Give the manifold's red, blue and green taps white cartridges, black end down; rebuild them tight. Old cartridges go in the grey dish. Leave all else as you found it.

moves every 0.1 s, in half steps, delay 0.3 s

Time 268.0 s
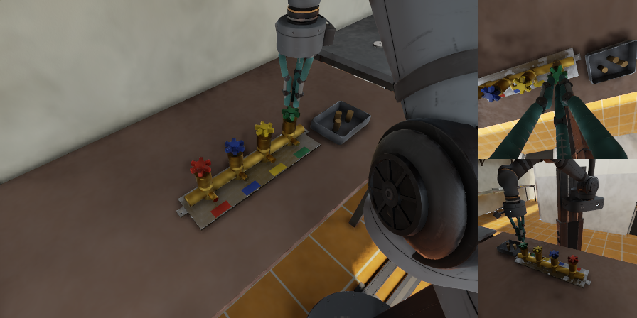C547 R527593391500600500544500590017e532496337

R528484464
R514494483
hold
hold
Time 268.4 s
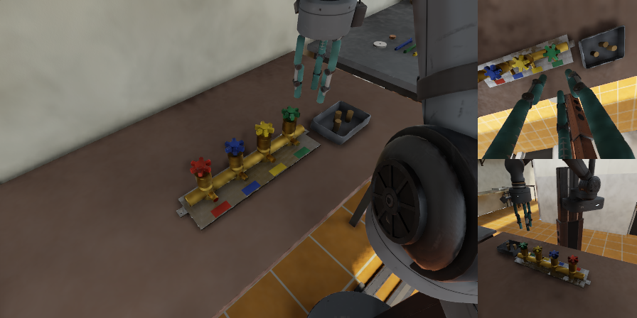C547 R535582380500600501544499590052e536485325

hold
hold
hold
hold
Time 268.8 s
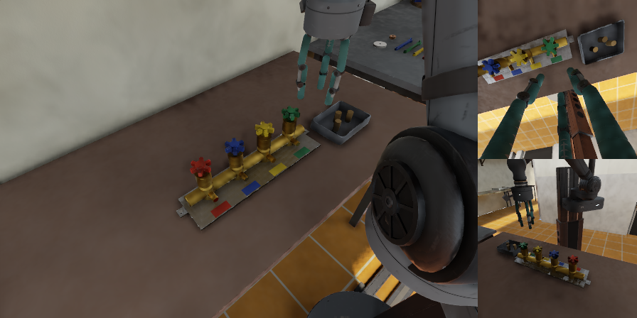C547 R537581378500600501544499590058e537484323

hold
hold
hold
hold
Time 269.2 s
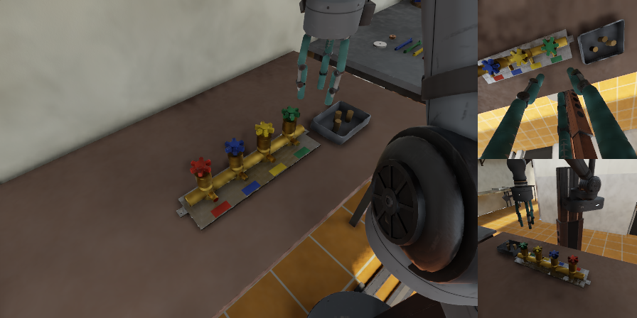C547 R537581378500600500544500590058e537484324

hold
hold
hold
hold
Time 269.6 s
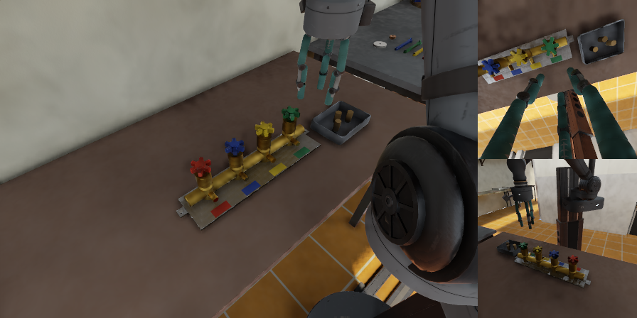C547 R537581378500600500544500590058e537484324

done
